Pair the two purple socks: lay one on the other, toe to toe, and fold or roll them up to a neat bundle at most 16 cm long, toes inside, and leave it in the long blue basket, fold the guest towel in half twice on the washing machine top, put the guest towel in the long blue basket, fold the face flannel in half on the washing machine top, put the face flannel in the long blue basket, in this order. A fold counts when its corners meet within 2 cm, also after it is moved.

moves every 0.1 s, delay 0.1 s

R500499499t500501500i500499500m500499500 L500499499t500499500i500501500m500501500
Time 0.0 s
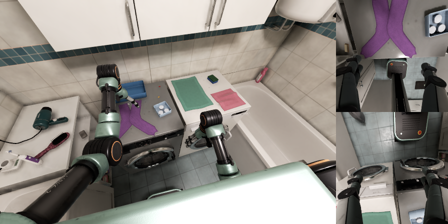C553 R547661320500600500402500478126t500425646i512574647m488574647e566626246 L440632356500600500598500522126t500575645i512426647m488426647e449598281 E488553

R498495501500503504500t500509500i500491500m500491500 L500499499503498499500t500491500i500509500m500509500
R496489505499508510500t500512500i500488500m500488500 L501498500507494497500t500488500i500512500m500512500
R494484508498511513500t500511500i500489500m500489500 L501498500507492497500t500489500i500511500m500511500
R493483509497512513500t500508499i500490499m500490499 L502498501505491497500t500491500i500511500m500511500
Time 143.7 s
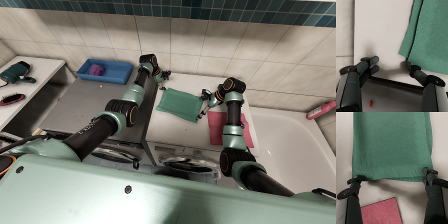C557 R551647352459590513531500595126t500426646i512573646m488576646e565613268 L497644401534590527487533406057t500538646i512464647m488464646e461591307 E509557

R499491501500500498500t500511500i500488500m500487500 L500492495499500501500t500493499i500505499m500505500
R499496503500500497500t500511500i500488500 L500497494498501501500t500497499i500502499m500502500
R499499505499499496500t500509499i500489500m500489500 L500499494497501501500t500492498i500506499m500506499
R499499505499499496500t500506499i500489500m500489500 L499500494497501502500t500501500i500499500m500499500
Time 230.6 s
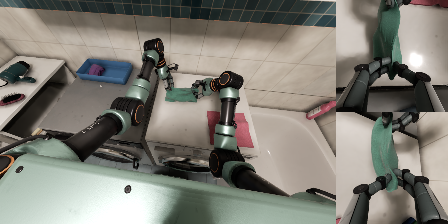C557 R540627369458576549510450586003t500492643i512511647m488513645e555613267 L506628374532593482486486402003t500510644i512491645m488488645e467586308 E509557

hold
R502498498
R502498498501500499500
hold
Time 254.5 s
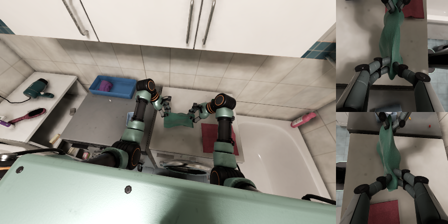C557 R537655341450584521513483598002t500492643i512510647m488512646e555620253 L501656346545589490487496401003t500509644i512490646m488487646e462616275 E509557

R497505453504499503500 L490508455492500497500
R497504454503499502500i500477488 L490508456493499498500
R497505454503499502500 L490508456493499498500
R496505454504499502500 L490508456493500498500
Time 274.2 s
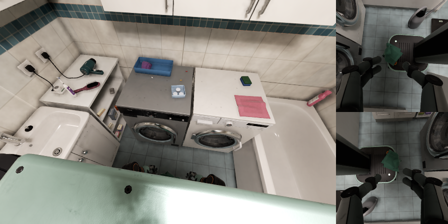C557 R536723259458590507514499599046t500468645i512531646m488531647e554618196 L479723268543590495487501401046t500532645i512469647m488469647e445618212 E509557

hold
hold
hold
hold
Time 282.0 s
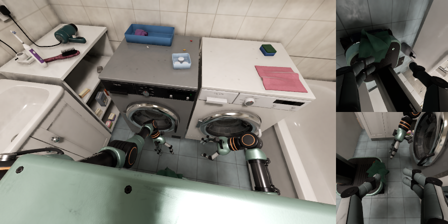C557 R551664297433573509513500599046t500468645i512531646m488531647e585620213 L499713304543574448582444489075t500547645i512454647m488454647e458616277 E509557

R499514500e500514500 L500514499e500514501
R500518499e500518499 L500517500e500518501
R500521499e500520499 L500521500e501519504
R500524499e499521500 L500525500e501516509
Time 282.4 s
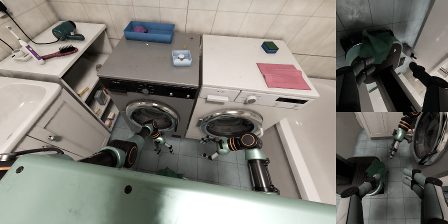C557 R551665297433573509513500599046t500468645i512531646m488531647e585620213 L499713304543574448582444489075t500547645i512454647m488454647e458616278 E509557

R499525500e498522500 L500525500e501516510
R499524500e499522500 L499523499e501518506
R500521500e500521500 L499521499e500520502
R500519499e501520499 L500520499e500520501
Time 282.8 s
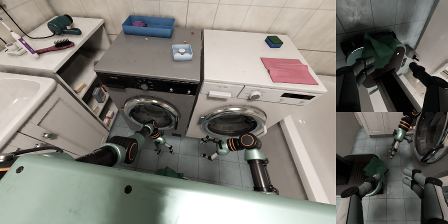C557 R551666297433573509513501599046t500468645i512531646m488531647e584621213 L499715303543574448582444489075t500547645i512454647m488454647e458614281 E509557

R500518499e501520499 L500518500e500521498
R499520499e500521499 L500519500e500521500
R499521499e500522500 L500522499e500520503
R499520500e500522500 L500521500e500522500
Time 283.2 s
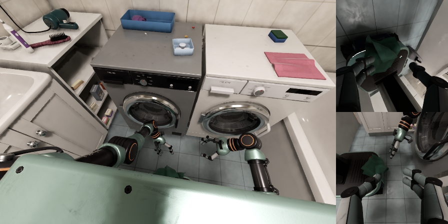C557 R551666297433573509513500599046t500468645i512531646m488531647e584621213 L499715304543574448582444489075t500547645i512454647m488454647e458614281 E509557

R500521500e501521500 L500520500e500522499
R500520500e501521500 L500519499e500522498
R500521499e500521500 L500521499e500520502
R500520499e501521499 L499520499e500520501
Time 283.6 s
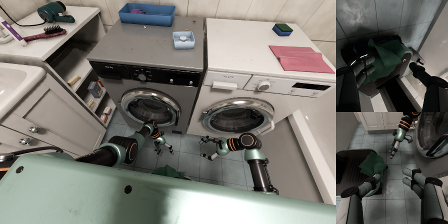C557 R551666297433573509513500599046t500468645i512531646m488531647e584621213 L499714304543574448582444489075t500547645i512454647m488454647e458614281 E509557

R500519499e501520499 L499519500e500521499
R499519500e500520500 L500520500e500520501
R499521500e500522500 L500522500e501520503
R500522500e500522500 L500521500e500521501
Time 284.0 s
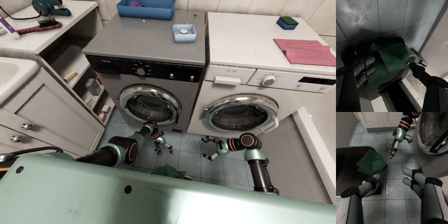C557 R551666297433573509513500599046t500468645i512531646m488531647e584621213 L499715304543574448582444489075t500547645i512454647m488454647e458614281 E509557

R500521500e500521500 L500521499e500521500
R500520500e500520500 L500520499e500521500
R499519499e500521499 L500519500e500522498
R499519499e501521499 L500519500e500522498
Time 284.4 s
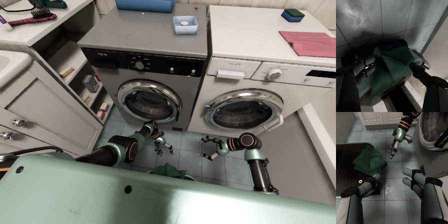C557 R551666297433573509513500599046t500468645i512531646m488531647e584621213 L499715304543574448582444489075t500547645i512454647m488454647e459614281 E509557

R500521499e500521500 L499521499e500521501
R500520500e501521500 L499520499e500521500
R500520500e501521500 L500520500e500521500
R500519500e501521500 L500519500e500522498
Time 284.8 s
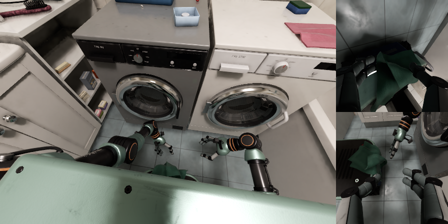C557 R551666297433573509513501599046t500468645i512531646m488531647e584621213 L499715303543574448582444489075t500547645i512454647m488454647e458614281 E509557

R500517500e501521499 L500517500e499524494
R499514500e502520499 L500514499e499527488
R499509500e502514499 L500509500e499518492
R500505499e501506499 L500505500e500507499
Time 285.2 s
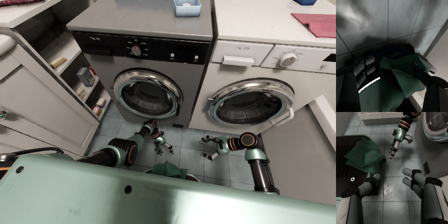C557 R551665297433573509513500599046t500468645i512531646m488531647e585620213 L499713304543574448582444489075t500547645i512454647m488454647e458616278 E509557

L499501500e500500502
hold
hold
hold
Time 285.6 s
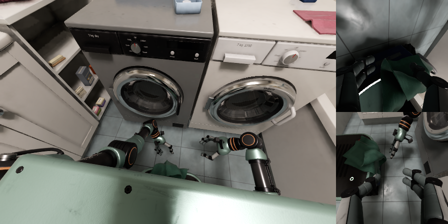C557 R551664297433573508513501599046t500468645i512531646m488531647e585620213 L499713304543574448582444489075t500547645i512454647m488454647e458616277 E509557

L502508491t500497500i500503500m500503500
R499499500 L504515483t500495500i500505500m500505500
L505518479t500495500i500505500
L503516481t500495500i500505500m500505500
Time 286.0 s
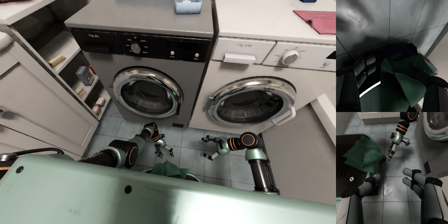C557 R551664297433573508513501599046t500468645i512531646m488531647e585620213 L500717299543574448582444489069t500544645i512457646m488457647e459616277 E509557

L502512481t500497500i500502500m500502500
L500508481t500488498i500510499m500510499
L498505481t500496500i500503500m500503500
L498503483t500487498i500511499m500511499
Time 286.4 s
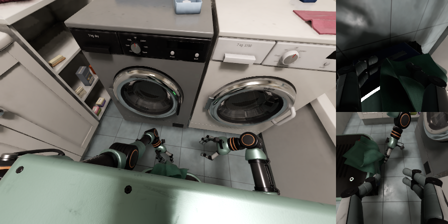C557 R551664297433573508513501599046t500468645i512531646m488531647e585620213 L501722291543574448582444489055t500536645i512463646m488463646e459617275 E509557

L499502489t500504501i500497500m500498500
hold
Lt500508501
Lt500495500i500504500m500505500
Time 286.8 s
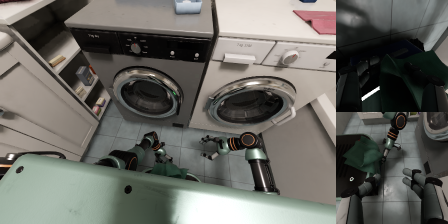C557 R551664297433573508513501599046t500468645i512531646m488531647e585620213 L500723287543574448582444489055t500537645i512464646m488464646e459620268 E509557

L499499500t500495500i500505500m500505500
hold
Lt500495500i500504500m500504500
Lt500495500i500504500m500504500
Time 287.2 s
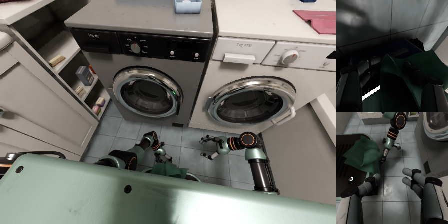C557 R551664297433573508513501599046t500468645i512531646m488531647e585620213 L500723287543574448582444489048t500533645i512467646m488468646e459620268 E509557

Lt500495500i500504500m500505500
Lt500495500i500504500m500504500
Lt500495500i500504500m500504500
Lt500495500i500504500m500504500
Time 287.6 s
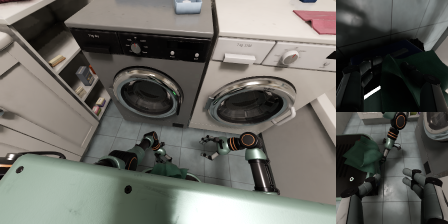C557 R551664297433573508513501599046t500468645i512531646m488531647e585620213 L500723287543574448582444489037t500527645i512472646m488473646e459620268 E509557

Lt500495500i500504500m500504500
Lt500495500i500504500m500504500
Lt500495500i500504500m500504500
Lt500495500i500504500m500504500
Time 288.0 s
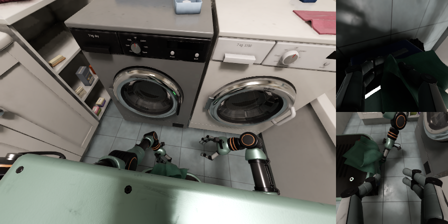C557 R551664297433573508513501599046t500468645i512531646m488531647e585620213 L500723287543574448582444489027t500521645i512476646m488477646e459620268 E509557

Lt500495500i500504500m500504500
Lt500495500i500504500m500504500
Lt500495500i500504500m500504500
Lt500495500i500504500m500504500
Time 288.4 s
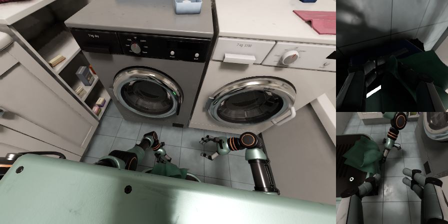C557 R551664297433573508513501599046t500468645i512531646m488531647e585620213 L500723287543574448582444489017t500515645i512481646m488482646e459620268 E509557

Lt500495500i500504500m500504500
Lt500495500i500504500m500504500
Lt500495500i500504500m500504500
Lt500495500i500504500m500504500
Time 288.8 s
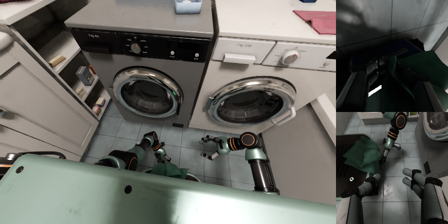C557 R551664297433573508513501599046t500468645i512531646m488531647e585620213 L500723287543574448582444489006t500509645i512485646m488486646e459620268 E509557

Lt500495500i500504500m500504500
Lt500495500i500504500m500505500
Lt500494500i500505500
Lt500498499i500506500m500506500
Li500507499m500508499
Li500508499
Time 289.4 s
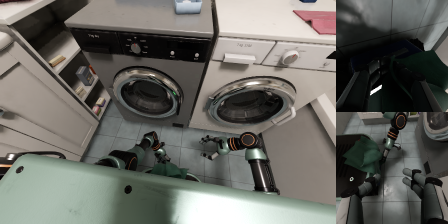C557 R551664297433573508513501599046t500468645i512531646m488531647e585620213 L500723287543574448582444489002t500507647i512488648m488488648e459620268 E509557

Li500508499m500509498
Li500508499m500504498
Li500509498
Lt500485493i500511495m500511495
Lt500475486i500518490m500520491
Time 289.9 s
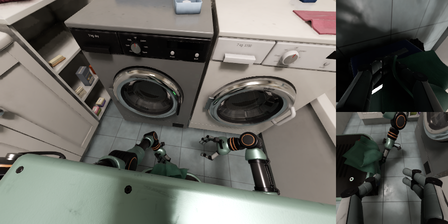C557 R551664297433573508513501599046t500468645i512531646m488531647e585620213 L500723287543574448582444489001t500509647i512492648m488491648e459620268 E509557

Lt500467479i500524485m500526486
Lt500468480i500525486
Lm500525487
Li500525487
hold
L500498500
L500491502
L500483503
L500479504
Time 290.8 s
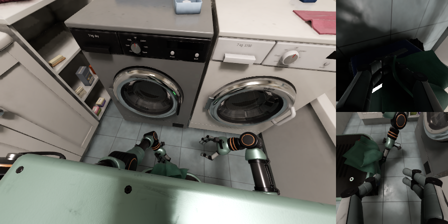C557 R551664297433573508513501599046t500468645i512531646m488531647e585620213 L500722288543574448582444489000t500509647i512492647m488492647e458620266 E509557

L500478504
L500476505
L499473505
L498467504
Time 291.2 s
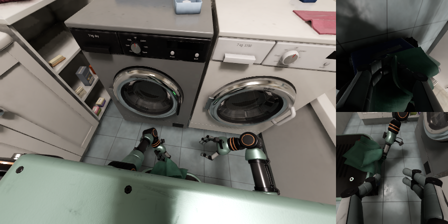C557 R551664297433573508513501599046t500468645i512531646m488531647e585620213 L500712290543574448582444489000t500509647i512492647m488492647e458622258 E509557

L498463503
L498460503
L497460503
L497461503
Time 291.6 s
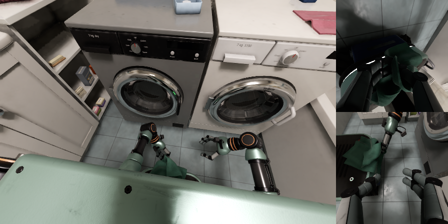C557 R551664297433573508513501599046t500468645i512531646m488531647e585620213 L499697292543574449582444489000t500509647i512492647m488492647e459623250 E509557

L498472502
L499487501
hold
hold
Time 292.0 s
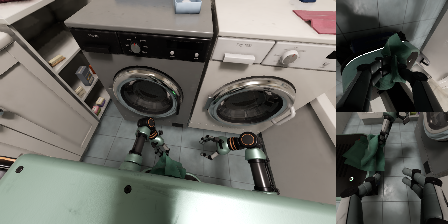C557 R551664297433573508513501599046t500468645i512531646m488531647e585621213 L498686293543574449582444489000t500509647i512492647m488492647e459623247 E509557

hold
hold
hold
hold
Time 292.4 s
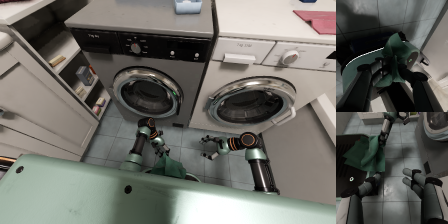C557 R551664297433573508513501599046t500468645i512531646m488531647e585620213 L499686293543574448582444489000t500509647i512492647m488492647e459623247 E509557

hold
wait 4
R500498500 L499498499
R500495500e501496499 L499496499e500496499
R500492500e501492499 L500492500e500492500
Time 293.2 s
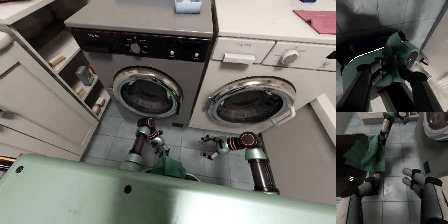C557 R551664297433573508513501599046t500468645i512531646m488531647e585621213 L498686292543574448582444489000t500509647i512492647m488492647e459624247 E509557

R500489499e500488499 L500489500e500488501
R500486499e500485499 L500485500e500486500
R500482500e500482499 L500482499e500482500
R499479500e500480500 L500479499e500480500
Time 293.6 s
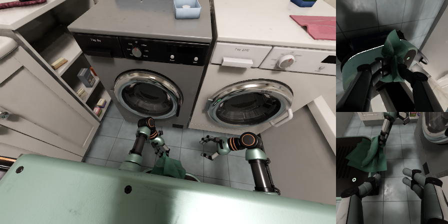C557 R551664297433573509513500599046t500468645i512531646m488531647e585621213 L498686293543574448582444489000t500509647i512492647m488492647e459624247 E509557

R499476500e501479499 L500476500e501479499
R500472500e503478499 L500473500e501479499
R500475499e502479499 L500475500e501479499
R500477500e501479499 L500477500e500479500
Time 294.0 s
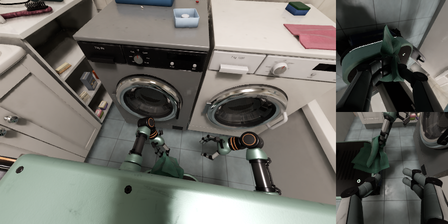C557 R551663297433573509513500599046t500468645i512531646m488531647e585621213 L498684292543574448582444489000t500509647i512492647m488492647e459625247 E509557

R499479500e500479499 L499479500e500479500
R499479500e500479500 L499479500e500479500
R499478499e500479499 L500479500e500479500
R500478499e501479499 L500479499e501480500
